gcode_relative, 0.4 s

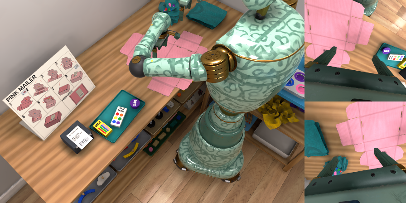R 545 -188 236, 0 0 -100, -34 94 0, 110. L 428 140 235, 0 0 -100, -32 95 0, 110. Base. Camera -287 890 1341, 39 -38 -84, -69 -72 0

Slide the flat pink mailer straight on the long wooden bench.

T1 G91 G1 X0.2 Y-0.3 Z-37.0
T2 G91 G1 X-0.2 Y0.5 Z-37.0
